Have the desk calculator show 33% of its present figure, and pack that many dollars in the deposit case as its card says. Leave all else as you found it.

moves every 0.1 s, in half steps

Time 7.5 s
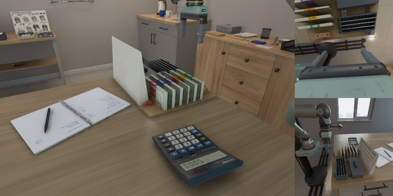C529 R544547453500600500456500590110e634494461

R500500500500500500460
R497502486500500500460
R490508464502500500460
R483514439504502502460
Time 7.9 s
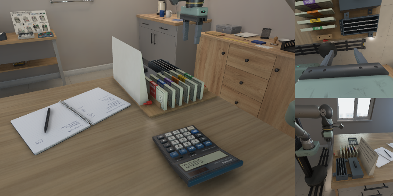C529 R543548448500600501456499590050e633494460

R478518417506502502460
R474520405506502502465
R472522401506500502500
R474522403506500502500
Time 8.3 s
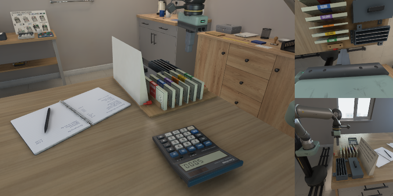C529 R537552427498600506457494590000e626492452

R472524401504502504500
R472524401504502504500
R472522403506502502500
R472524401506502502500
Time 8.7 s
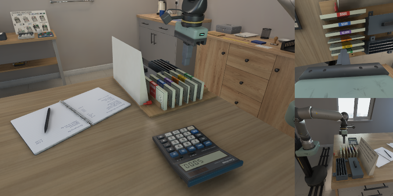C529 R531558405496599510459489591000e615494442

R474524401506500504500
R474524403506500504500
R472524403504502502500
R472526401504502502500
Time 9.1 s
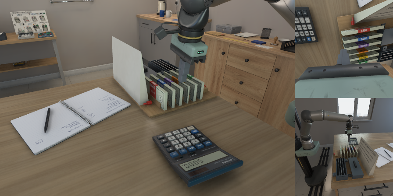C529 R525563383495599514460485591000e603498429

R474524401506500504500
R474524403506500504500
R472526403506502502500
R472526403506502502500
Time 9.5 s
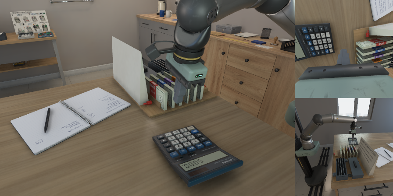C529 R520568364493598518461481590000e592505412

R472526401506502504500
R474526405506502504500
R476528407504500504500
R479526425504500504500e481554423
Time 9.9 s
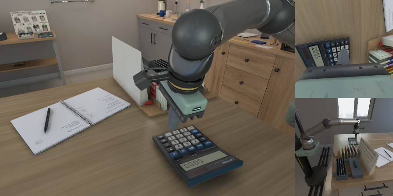C529 R514574343491597522463476590000e585516391

R486522449e484546445
R491516472
R496506490
hold
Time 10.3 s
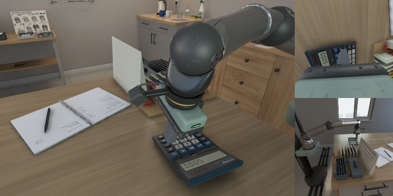C529 R512577335490597523463475589000e584523383

hold
R500500500502500500500
hold
R500502500500500500500
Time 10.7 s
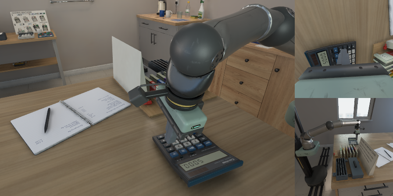C529 R512577335490597524463474589000e584523383

hold
hold
hold
R500508500
R500514500
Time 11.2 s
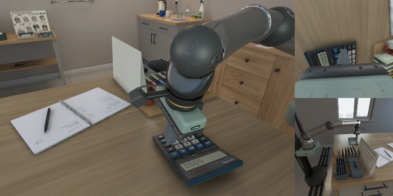C529 R512579335490597524463474589000e584523383

R500516500
R500514500
hold
R500504500
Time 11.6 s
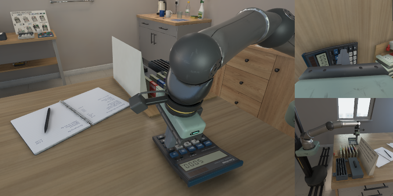C529 R512581335490597524463474589000e583524384

R500510500
R500518500
R500514500
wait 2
R500504500
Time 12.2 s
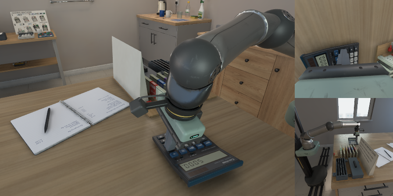C529 R512583335490597524463474589000e583525384

R500494500
R500486502
R501488512
R505496524
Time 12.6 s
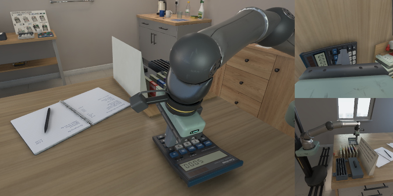C529 R512581337490597524463474589000e583524385

R506502534
R508502540
R506502534
R505502524
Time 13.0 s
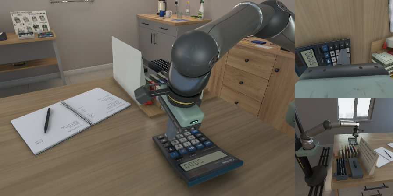C529 R513582345490597524463474589000e583520394

R503500512
R500502504
R500510500
R500518500
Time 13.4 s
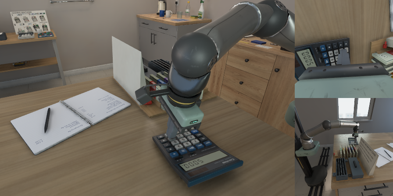C529 R514583346490597524463474589000e583520396

R500512500
hold
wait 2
R500494500
R500486500
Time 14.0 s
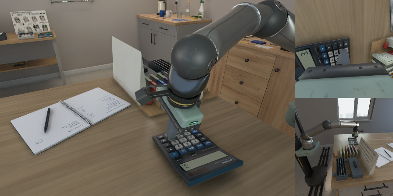C529 R514583346490597524463474589000e583520396

R500488498
hold
R500510500
R500518502
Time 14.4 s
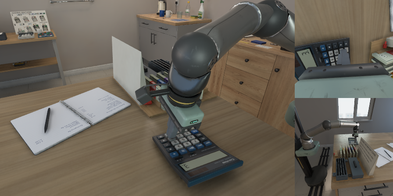C529 R514583346490597524463474589000e583520396

R500514500
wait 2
R500504500
R500494500
R500486498
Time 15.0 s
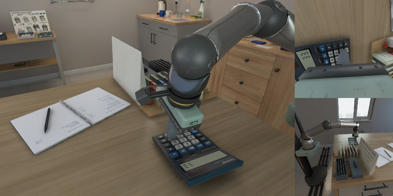C529 R514583346490597524463474589000e583520396

R505486484
R511492470
R518496459
R520496455
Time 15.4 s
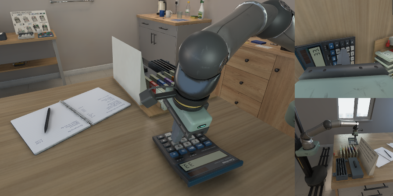C529 R517581339490597524463474589000e584520392

R516498459
R511498470
R507498486
hold
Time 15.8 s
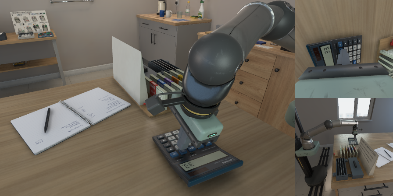C529 R519581333490597524463474589000e584520387

R500500500
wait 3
R500502500
R500510500
R500518500
R500514500
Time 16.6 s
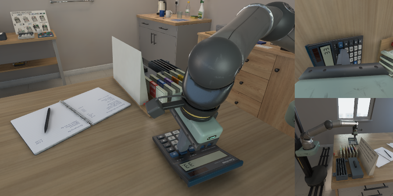C529 R519583333490597524463474589000e584521388

hold
hold
R500502500
R500492500
R500476500
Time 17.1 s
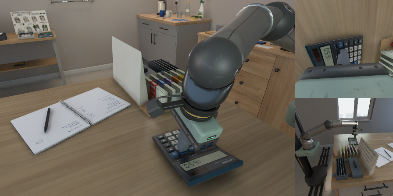C529 R519581333490597524463474589000e584521388

R500458500
R504446502
R518440509
R537438520500502500500
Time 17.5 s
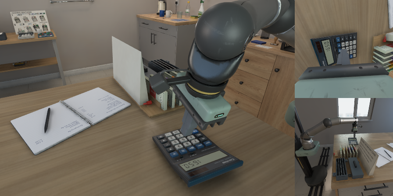C529 R522569335490597524463474589000e586516388

R557452529
R569472535e535436562
R571482535
R565484531
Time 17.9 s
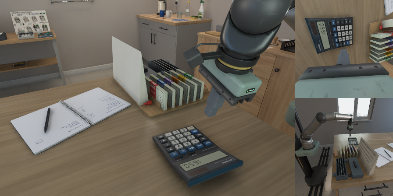C529 R536563342489597524464474589000e594502400

R545490522
R529494513
R516496507
hold
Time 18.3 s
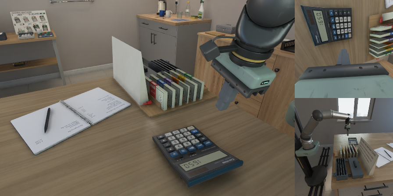C529 R542561345490597524464474590000e598497406

hold
hold
B500499500
B500491500
B501476500
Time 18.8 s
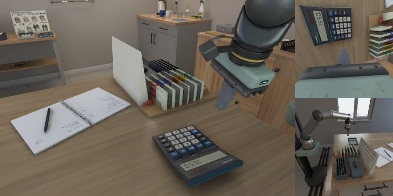C529 R541561345490597524464474589000e597498407

B501461500
B501452500
B501450500
B501454499
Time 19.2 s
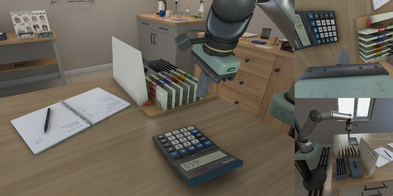C529 R532562363490597524464474590000e588498424

B501464499
B501479500
hold
hold
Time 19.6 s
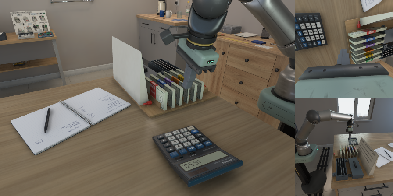C529 R527562373490597524464474590000e583498434

hold
hold
hold
hold
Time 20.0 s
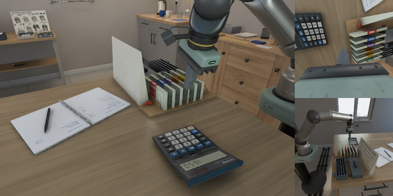C529 R527561372490597524464474590000e583498433

R509496518498498498539
R522494541494498498500
R533498566492498498500
R542508580490496496500
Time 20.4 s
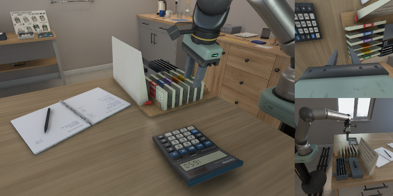C529 R533561383491598519462479590039e588494443

R546514588490494494500
R546516588490496494500
R546522586490496494500
R546524588488496493500
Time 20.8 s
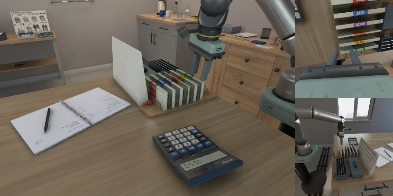C529 R543566403495599511458487590039e601489462

R544530588488496493500
R544536584490496496500e552514582
R541544576490494496500e545522576
R535550568490496494500e535526566
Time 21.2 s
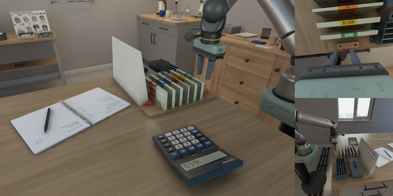C529 R553574420498600503454497589039e613491480

R522546543492498496500
R511538521496498498500
R504522506
R502508502
